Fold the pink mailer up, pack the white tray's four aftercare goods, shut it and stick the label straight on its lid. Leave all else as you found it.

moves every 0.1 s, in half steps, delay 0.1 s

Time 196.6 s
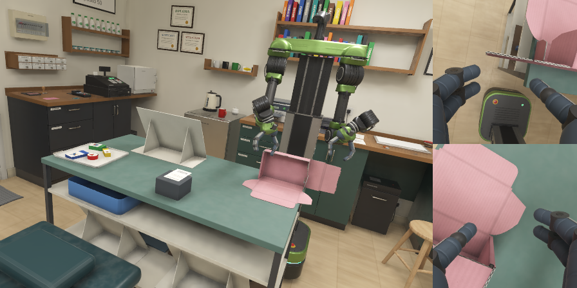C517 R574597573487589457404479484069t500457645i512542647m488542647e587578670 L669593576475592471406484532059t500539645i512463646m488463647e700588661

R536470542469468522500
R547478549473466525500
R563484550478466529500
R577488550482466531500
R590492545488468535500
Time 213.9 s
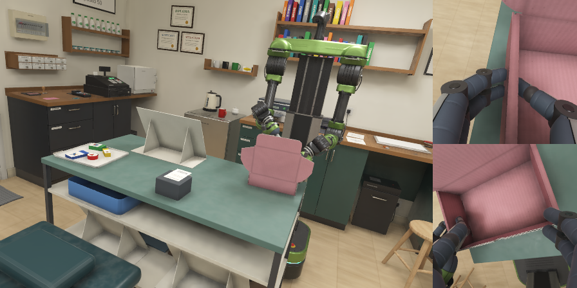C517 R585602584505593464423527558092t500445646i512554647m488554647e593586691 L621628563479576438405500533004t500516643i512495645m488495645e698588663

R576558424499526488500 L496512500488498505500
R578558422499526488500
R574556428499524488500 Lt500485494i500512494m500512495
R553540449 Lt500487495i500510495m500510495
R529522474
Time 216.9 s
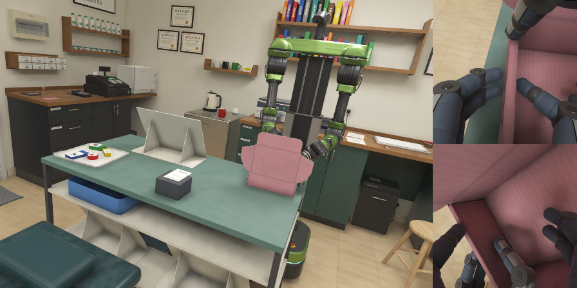C517 R606627562511591460435537567094t500443645i512554647m488554647e596583681 L620631563477569431405500531019t500522644i512487645m488487646e700588665

Lt500499501i500495501
Lt500497501
Rt500510502 Lm500499500
Lt500499500
Rt500511501 Li500499500
hold
Rt500511501
hold
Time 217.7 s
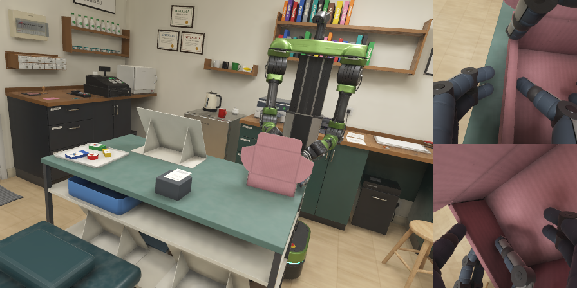C517 R606626561511591460435537567093t500444645i512554647m488554647e596583681 L620631563477569431405500531026t500522645i512479646m488479646e700588665

hold
R500504506t500511502
R500490506
R502476506
R502466506t500509501
R502470504
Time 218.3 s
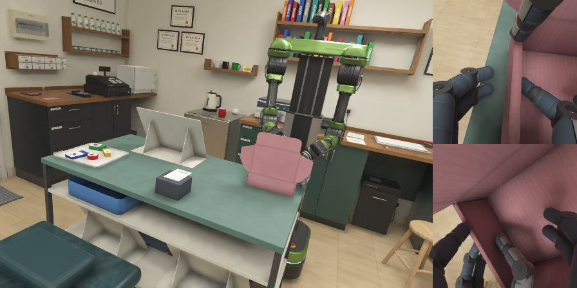C517 R606625562510592462435535567086t500451647i512554647m488554647e597583681 L620631562477569431405500531026t500522645i512479646m488479646e700588665

Rt500498499
Rt500492499
Rt500491499
R500498502
hold
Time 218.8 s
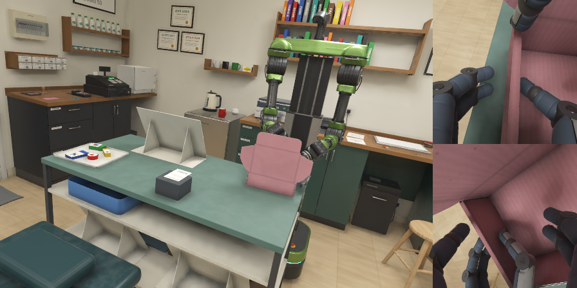C517 R606621562510592463435534568091t500446646i512554647m488554647e597583680 L620631562477569431405500531026t500522645i512479646m488479646e700588666

R490490507t500508500i500492500m500492500 Lt500509500i500491500m500491500
R471474516498496502500t500511500i500489500m500488500 L502498502t500517500i500483500m500483500
R457458520498494502500t500511500i500489500m500488500 L502498504i500485500
R453446515498490504500t500500499i500500499m500499500 L502498504
R451442515498486504500t500507499i500494500m500494500 L502490504502500498500t500503500
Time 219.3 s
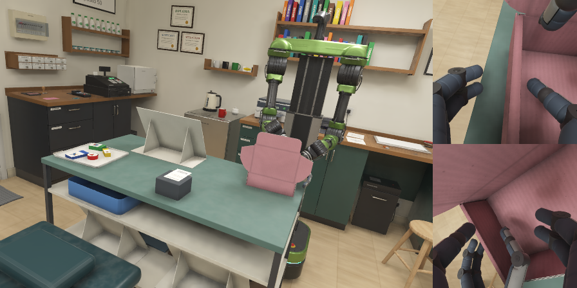C517 R601616564510592462432534566071t500456646i512544647m488543647e595583681 L620631563477569431405500531057t500538645i512463647m488464646e700588666

R443442521498480506500t500503500i500497500m500496500 L500478504504502498500
R428444532498476506500t500505500i500495500m500495500 L496468504504502498500
R414446539498472508500t500505500i500496500m500496500 L494464506506502498500
R404450543498470508500t500515498i500489499m500489499 L494460506506502496500
R398454542500470508500t500504500i500497500m500497500 L494460506506502496500
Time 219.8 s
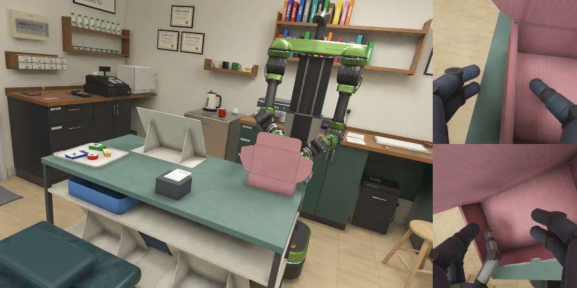C517 R588606569511592462422532554059t500462645i512538647m488537647e591582680 L620626563477571433405500532059t500539645i512462646m488463646e700588665

R394458538500470508500t500496500i500501500m500502500 L496458506506502496500
R392458532502468508500 L496460504508500496500
R389456518502468506500 L484462505512500493500
R388450500500470504500m500502500 L464466506523498487500
R387446482500472500500 L444476507529496482500
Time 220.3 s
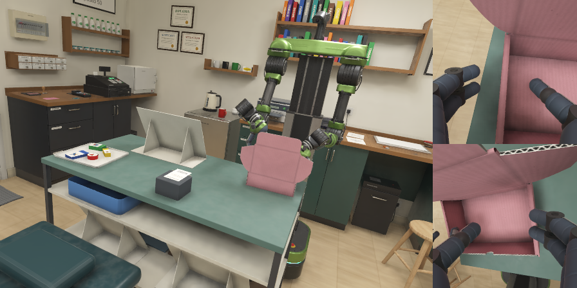C517 R566597575515592465411528536059t500461645i512537646m488537646e581579675 L618619564479576438406501533059t500539645i512462646m488463646e698588663

R387446470500472498500 L431488508535496478500
R390454462500472498500 L427506508533496480500
R398468456498472500500 L427528508531496482500
R412484455498472500500 L433554508525496487500
R428500456498472502500 L444578507517498491500
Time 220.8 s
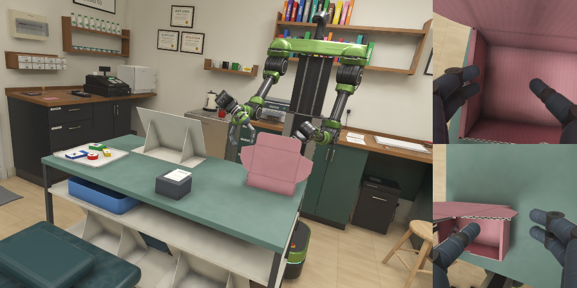C517 R543589568523592468406529517059t500461645i512537646m488538646e564564660 L604620566492590456405507531059t500539645i512462646m488463646e684585648

R444514461498474502500 L460590504
R458526468498474504500 L476584503504500498500
R469538476496476506500 L490572501
R479548483494476508500 L498558500
R494564496492478508500 L500542502500500500500
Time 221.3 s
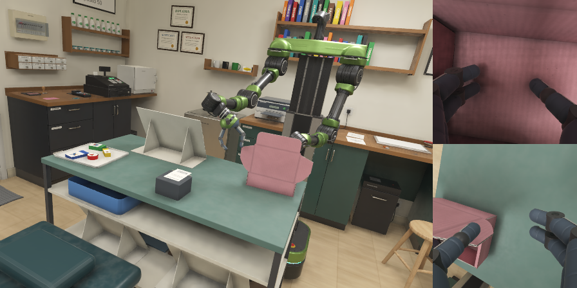C517 R532593560527592471404528498059t500461645i512537646m488538646e552545648 L597636566496592462405509531059t500539645i512462646m488463646e678583644

R509582511490480507500 L504528502
R521580521490486505500
R525556527490496503500 Lt500504501
R526526531492502502500 Lt500504502
R530508538492506500500t500500501 Lt500505502
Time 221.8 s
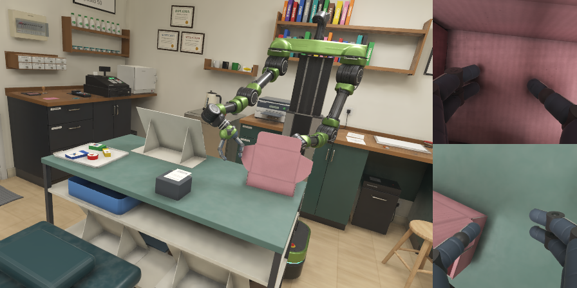C517 R534607563527590467404524487059t500461645i512537646m488538646e552542646 L596637566494592461405507531057t500536644i512462646m488462646e677582643

R534502542490508499500 Lt500506502
R537500548490510499500 Lm500501501
R547498551488514503500 Lt500507502
R557496549486516507500 Lt500508502
R570496540483520511500
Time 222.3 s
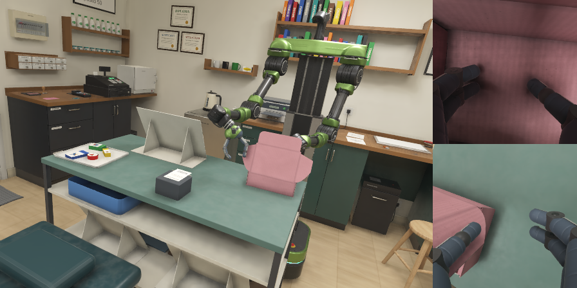C517 R541607572524588459403522492059t500462646i512537646m488538646e561563660 L596637566494592462405506531057t500536645i512462646m488462646e677582643

R579494526481524515500 Lt500509502
R584494509481530517500t500498499
R583494489481532519500t500497499 Lt500510502
R574494470479534519500 Lt500510502
R559496453477534519500t500496500 Lt500511502m500500501
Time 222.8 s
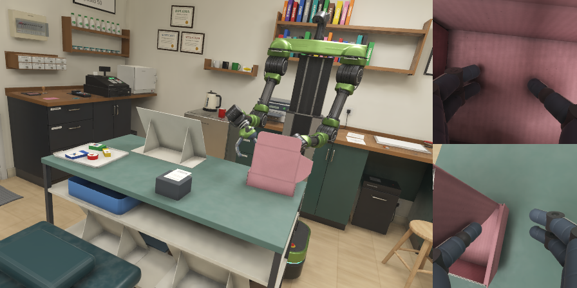C517 R556606575505584446401511508058t500463645i512537646m488538646e578579677 L596637566493592461405506531057t500537645i512462646m488463647e677582643

R543498442477536519500
R528498435477536517500
R517498445479530515500 Lt500511502
R508500464 Lm500498500
R506500498496508504500 Lt500511501
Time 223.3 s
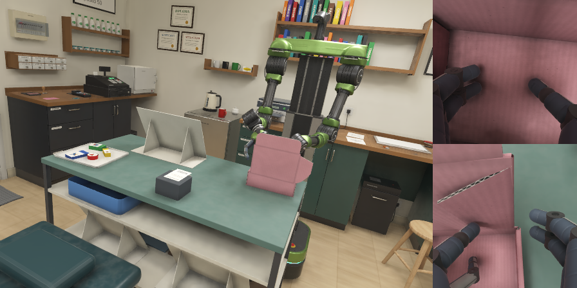C517 R563605564481574436405502530060t500461645i512537646m488538646e587583683 L597637566493592462405506531057t500538646i512462646m488464647e677582643

R506498536506504498500 Lm500497500
R512498567514502497500t500498501 Lt500512501
R515498583518502497500t500499501 Lm500497501
R514498573518502497500 Lt500512501m500496501
R507500546t500501500
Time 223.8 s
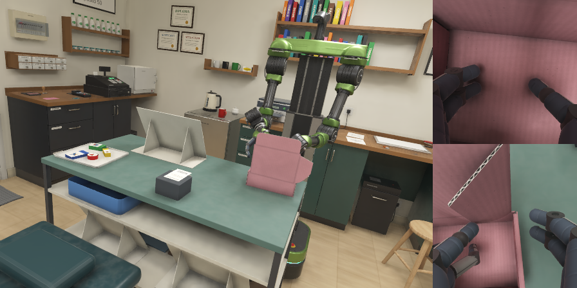C517 R565605573480578440406501533062t500459646i512537646m488538646e590585688 L597637566493592462405506531058t500538646i512462646m488464647e678583643

hold
Rt500502499 Lt500512500
Lm500495500
R498500500t500501500 Lt500513500
hold
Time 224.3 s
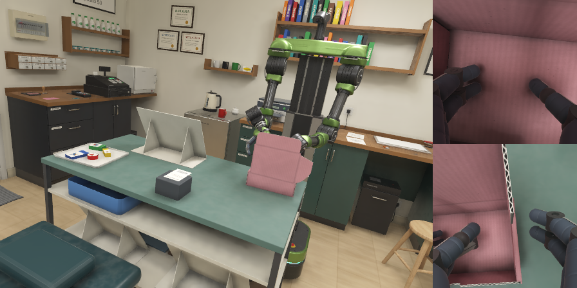C517 R566605578480580444406500533060t500461645i512537646m488538646e591585691 L597637566493592462405506531058t500538645i512462646m488464646e677582643

Lm500495501
Lm500495501
R496500504502500498500 L502504504t500513501
R491496510508500496500 L502462504500500496500
R489492517512500497500 L500418504500500498500
R489490523516500495500 L496376500500502502500t500503501m500502500
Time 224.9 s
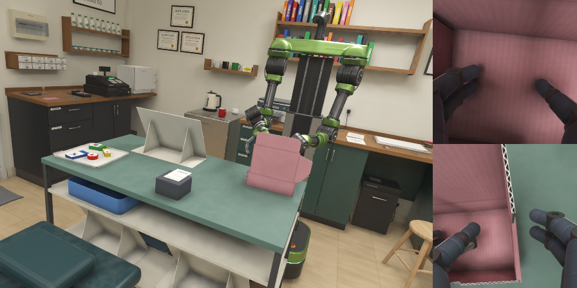C517 R565605578481582446406500533060t500461646i512537646m488538646e591585691 L597635566494592462405507531071t500548646i512462646m488459647e678583643

R490488528516500495500 L510370499502504504500t500492500m500503499
R492488528516502495500 L534386494504504506500t500489499m500503499
R493490522516502497500 L563410481506506506500m500502500
R493492518514502497500 L588432471508506506500m500501500
R493494514512500497500 L606448460510508505500t500498500
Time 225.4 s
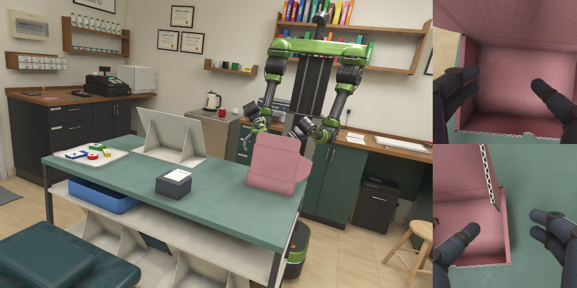C517 R563603583483588455406500534060t500461646i512537646m488538646e589585688 L602612564490593464406503534061t500540645i512462646m488462647e678582642

R493496514510500497500 L619460456510510505500
R495496514508500496500 L604470462508508504500
R497496510506500498500 L569482478
L533492492502502500500
hold
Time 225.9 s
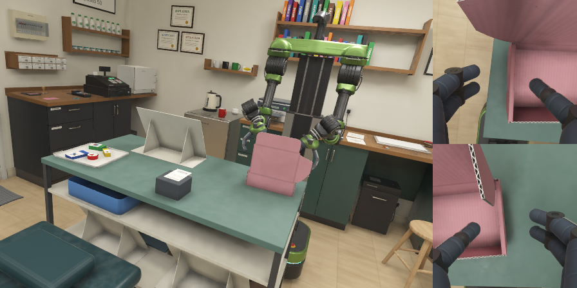C517 R562602585485591461406499534060t500461646i512537646m488538646e588584686 L621606557485594470408497539059t500539645i512462646m488462647e685583639

hold
hold
hold
hold
R504500502
R506500502 L502500500
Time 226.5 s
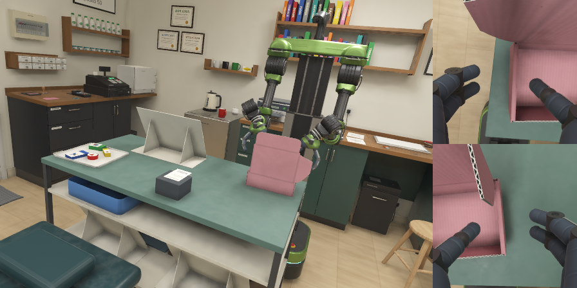C517 R562602585485591461406499534060t500461646i512537646m488538646e587584686 L622606557485594470408498539059t500539645i512462646m488462647e685583638

hold
hold
R502498500 L502498502
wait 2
R518506499502502500500 L521502477506512504500
R538518494504502502500 L543506452512522509500
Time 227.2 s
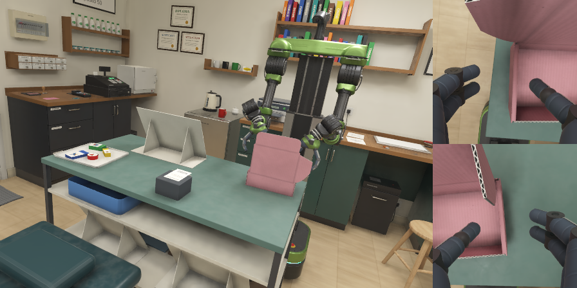C517 R562602585485591461406499534060t500461646i512537646m488538646e588584686 L622606557485594470408498539059t500539645i512462646m488462647e685583638

R569536482506504504500 L558508429515532513500
R590554471508504506500 L562510423515534515500
R592572459508504506500 L558508421515536515500
R579588452506502504500 L552508423515536515500
R557602449 L540504426513534515500
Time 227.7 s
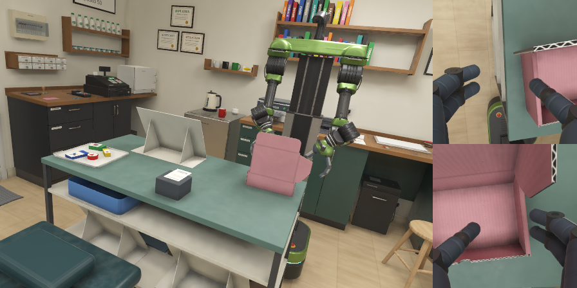C517 R575610581482592466407495536060t500461646i512537646m488538646e592584686 L631608544473595483418487555059t500539645i512462646m488462647e687578624

R537614450502500502500 L526504429513532515500
R520610461 L508500436509528515500
R511600475500500502500 L491498445507526512500
R505582490 L466496462503524512500
R502564498498500502500 L449494481501520510500
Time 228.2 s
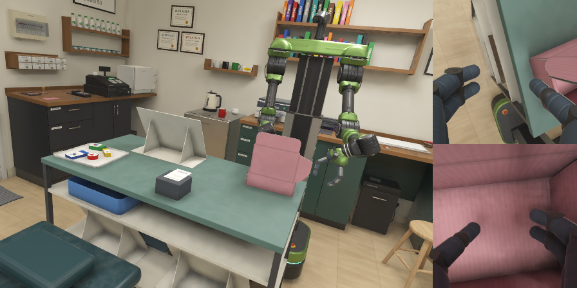C517 R583632571480593468407492537060t500461646i512537646m488538646e594583681 L635609530461592498434473570059t500539645i512462646m488462647e687564604

R500540502 L453494513496510508500
L474494543492500506500
L490498566488492503500
Rt500496501 L494498580484486503500t500503500
Rt500494501 L485498585480478503500
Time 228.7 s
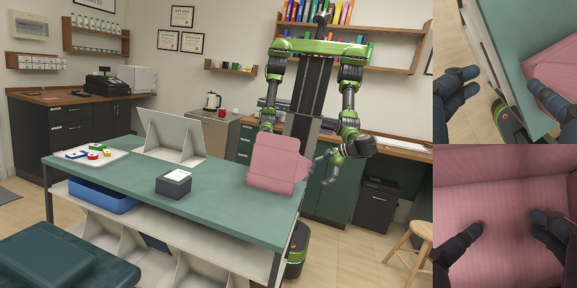C517 R583637570480592466407493537056t500466644i512537646m488540646e594583681 L630608532456590499441472575056t500535645i512462646m488462647e685563603

Rt500492502m500497501 L477496587476470501500t500505500
Rt500491502 L468494580472464500500t500505500
Rt500490502m500497501 L458494570470462498500
Rt500490502 L447492553470460500500
Rt500490502m500498501 L438492539470460500500
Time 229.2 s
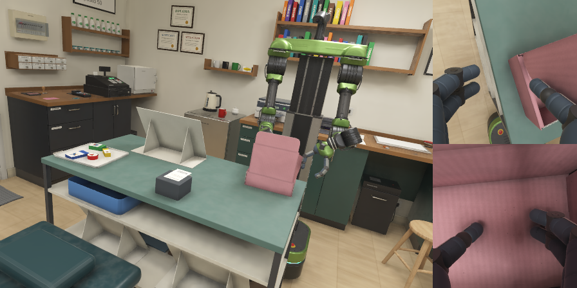C517 R583637570480592466407493537056t500465645i512537646m488538646e594583680 L625607548457587475427483566060t500539645i512462646m488462647e688580629

Rt500490502 L431494518470460500500
Rt500489502 L426496500470462500500
L427498478468462502500t500502501
Rt500488502 L436498466470464502500
R502526506 L456498470476474503500
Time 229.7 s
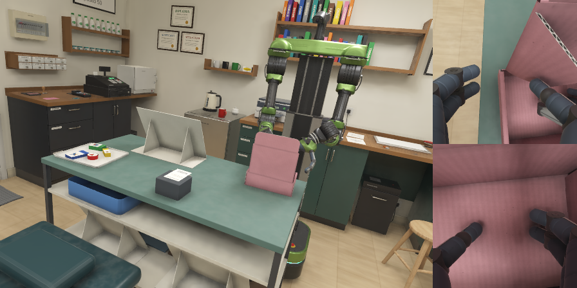C517 R583637570480592466407493537057t500464645i512537646m488537647e594582680 L612606551469579448411495546060t500539645i512462646m488462647e687584643

Rt500488501 L479498487488486501500
Rt500487501m500501500 L505498518500494498500
Rm500501500 L527498548510496495500
Rt500487501 L538498568514498493500
Rt500486501 L542498572517498491500
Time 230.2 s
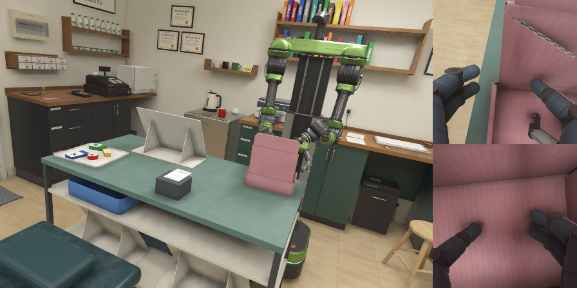C517 R583637570480592465407494537057t500463645i512537646m488536647e594583681 L608605550476575438406499535061t500540646i512462646m488462647e686585646

Rm500502500 L531498554t500500499
hold
Rt500485501 L507502510t500499499
Lt500499500
Rm500503501
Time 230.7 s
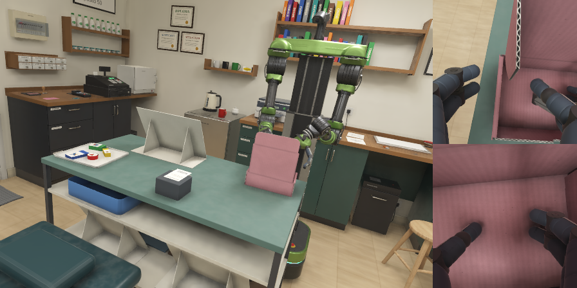C517 R583637570481592465407494537057t500463646i512537646m488536646e593583681 L614605560479580443406500535060t500540645i512462646m488462647e690586652

Rt500484501
L502500498
Rm500504501
Rt500483501 L502500496
hold
Rt500483500 L502502496
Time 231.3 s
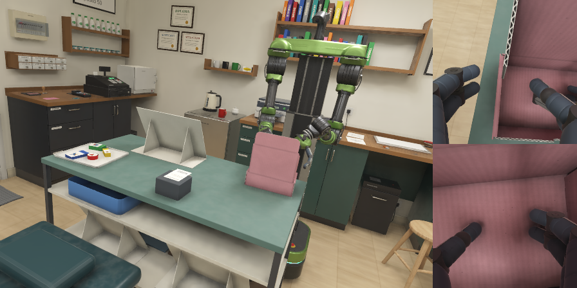C517 R582637570480592465407494537058t500463646i512537646m488536647e593583681 L614605560479580444406500535060t500539645i512462646m488462647e690586652

Rt500483500m500505500
Rt500482500
hold
L500500498
Rt500501500i500498500m500498500
R504508506t500513499i500493499m500492499 L515498511504500498500
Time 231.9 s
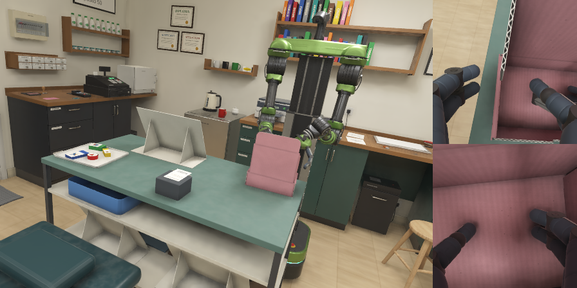C517 R583637570481592465407495537067t500455645i512537646m488540646e594583681 L614605560479580444406500535060t500539645i512462646m488462647e690586652

R504474506504500502500t500522497i500487498m500485498 L548494537508500496500
R504436506t500526495i500485497m500481497 L581488563510500495500
R502398502498500500500t500497501i500507501m500504501 L602480580508500494500
R507388516496500498500 L608462572504498494500
R510408533496498496500 L594452547498496496500
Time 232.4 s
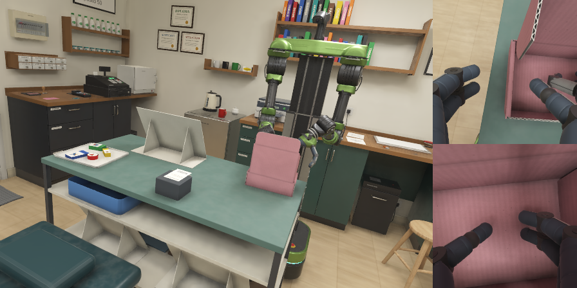C517 R583630570481592466407494537035t500475643i512526645m488527645e594583681 L624604567481583447406501535060t500539645i512462646m488462647e695588659

R506446530 L561460521
R503476518
hold
hold
L500500502500500498500
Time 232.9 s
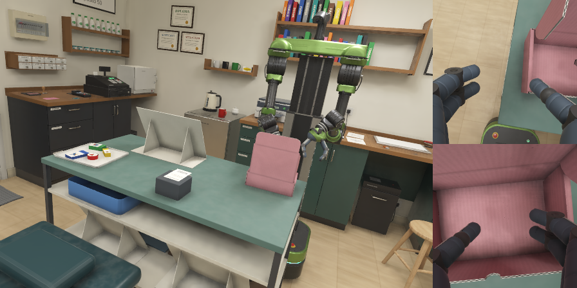C517 R585618574483592465407496536059t500461645i512537647m488537646e594584684 L636598572483583446406502533060t500539645i512462646m488462647e700588665

hold
hold
hold
hold
R495514486 L484516501502502500500
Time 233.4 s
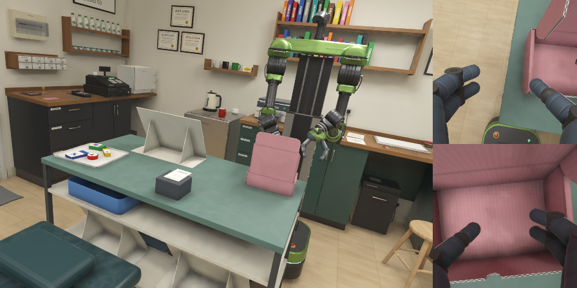C517 R585618574483592465407496536059t500461645i512537647m488537646e594584684 L636598573484583446406503533060t500539645i512462646m488462647e699588665

R493522478500502502500 L474526503504502500500
R498502500500500500500 L500500504500500500500
R508468538500500498500 L538456500494496500500
R514438571498498494500 L569416490486492501500
R517430583496498494500 L573400482484492501500
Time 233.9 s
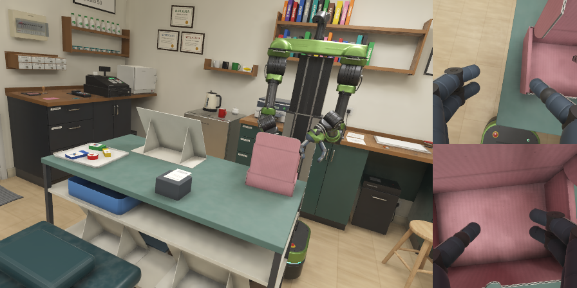C517 R584619574483592465407496536059t500461645i512537647m488537646e594583683 L636598572484583447406503533060t500539645i512462646m488462647e699588665

R513448563 L553424483486494499500
R506472534
L508486494
L502496498500498500500
hold
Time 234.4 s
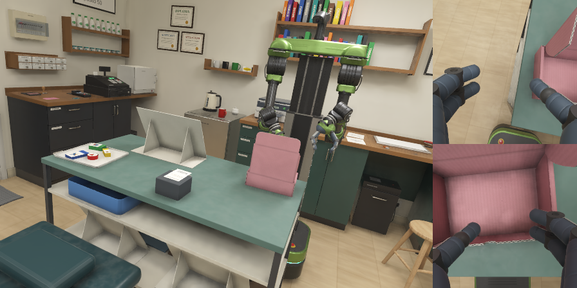C517 R586610584485592463407499536059t500461645i512537647m488537646e595586691 L645585569486579440405505529060t500539645i512462646m488462647e699588663

hold
hold
hold
hold
L498500504
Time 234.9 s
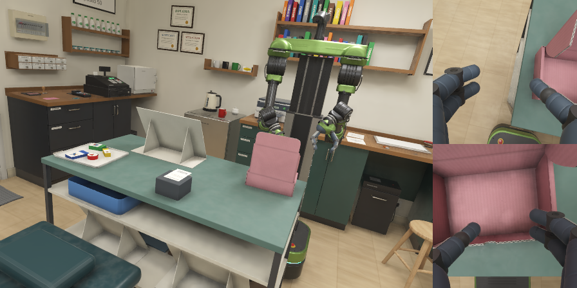C517 R586610584485592463407499536059t500461645i512537647m488537646e595586691 L646584569486579440404505529060t500539645i512462646m488462647e699588663

L498498504
hold
hold
hold
R483466513488498503500t500498500i500503500m500503500 L521462489492498500500
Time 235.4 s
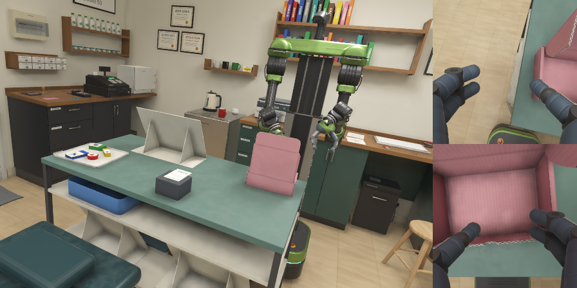C517 R586610584485592463407499536059t500461645i512537647m488537646e595586691 L645584570486579440404505529060t500539645i512462646m488462647e699588663

R463432526473498509500t500489500i500511500m500511500 L540426472486494499500
R446404535463498512500t500484500i500516500m500516500 L554396459480490501500
R440396537459498514500 L559388455480490501500
R440396537459498514500 L561384453478488501500
R440396535459500514500m500503500 L557390453480490501500
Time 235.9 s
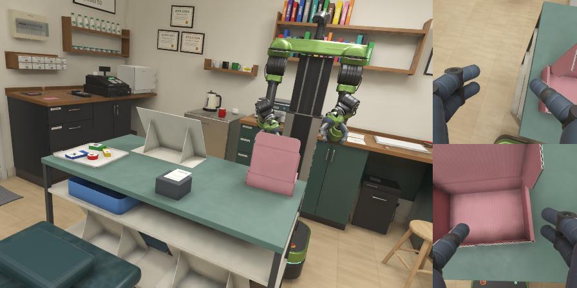C517 R578595589481582446406501534089t500446646i512552647m488552647e595587698 L654568563489572432403507524060t500539645i512462646m488462647e697588657

R440396533459500516500 L542420466484492499500
R438396533459500516500
R438396535459500516500
R438396535459500516500
R440396535457500516500
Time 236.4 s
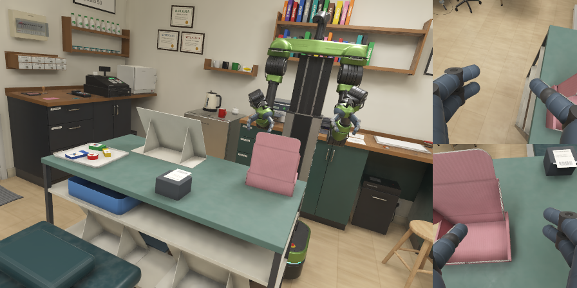C517 R565573595474561425406501533092t500445645i512554647m488554647e596588705 L660556557492566426402509519060t500539645i512462646m488462647e695586646

R444402531459500516500
R461430522471502512500
R477462513
hold
hold
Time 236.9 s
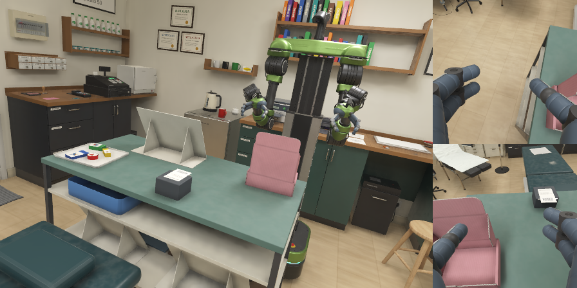C517 R556558599469541414406500534092t500445645i512554647m488554647e597588708 L660556557492566425402509519060t500539645i512462646m488462647e695586646

R502498502
hold
B500499500
B499496501
B498492502
B498487502
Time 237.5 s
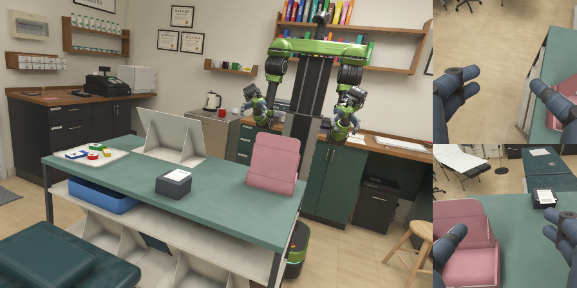C517 R556557599469541414406500534092t500445645i512554647m488554647e596588708 L660556557492566425402509519060t500539645i512462646m488462647e694586647

B497482503
B496477504
B495473505
B495469506
B494465506
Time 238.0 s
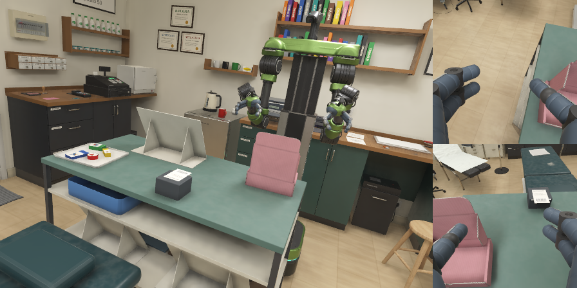C517 R548557605470541414405500533092t500445645i512554647m488554647e588588713 L652556564493566425402509517060t500539645i512462646m488462647e687586653

B493461507
B492457508
B492453509
B491450509
B491447509
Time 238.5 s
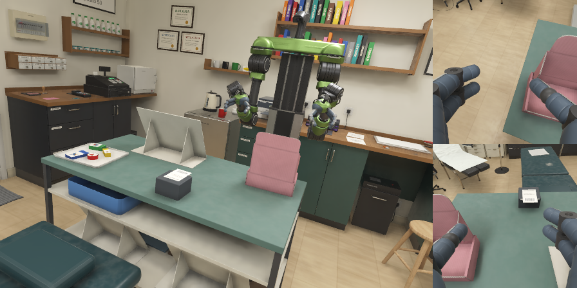C517 R533557614473541413405500530092t500445645i512554647m488554647e570588723 L638556576495566425401509515060t500539645i512462646m488462647e671586666

B490443510
B490440511
B489437512
B489435512
B488432512
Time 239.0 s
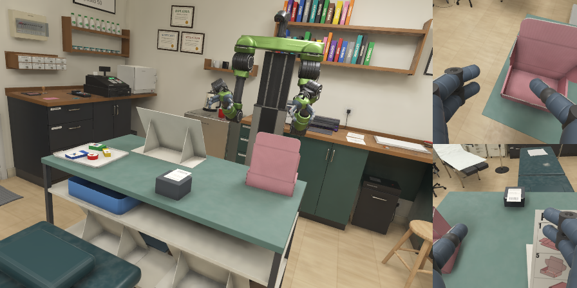C517 R510557627476541412403500526092t500445645i512554647m488554647e544588737 L617556593498566425401509511060t500539645i512462646m488462647e647586683

B488431512
B488429513
B488427514
B487426514
B487425513
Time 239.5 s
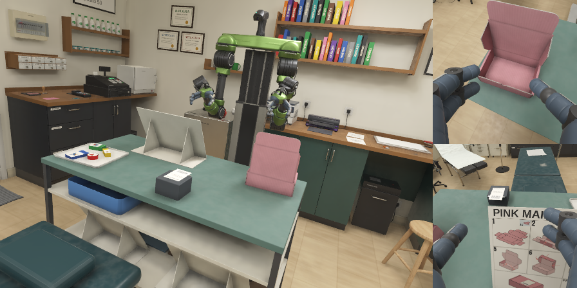C517 R483557641480541411402500521092t500445645i512554647m488554647e512588752 L591556612502566425401509506060t500539645i512462646m488462647e617586703

B487424513
B487424514
B487424514
B487424514
B487424514
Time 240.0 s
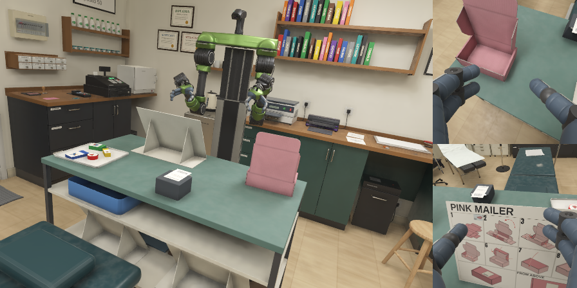C517 R452557654485541410401500517092t500445645i512554647m488554647e477588767 L562556632505566425400509501060t500539645i512462646m488462647e584586724

B487425514
B488426513
B488427513
B488429513
B488431513
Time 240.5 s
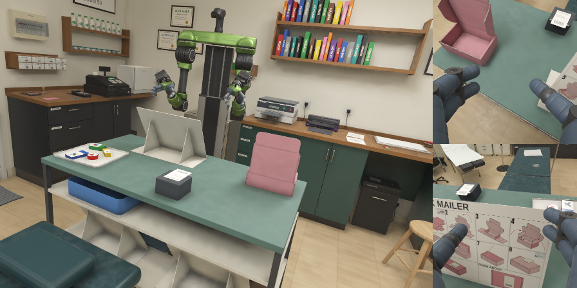C517 R422558666489541410401500512092t500445645i512554647m488554647e441588780 L533556649509566425401509496060t500539645i512462646m488462647e550586742

B488433512
R502498502 B489435512
B489438511
B490440511
B490443510
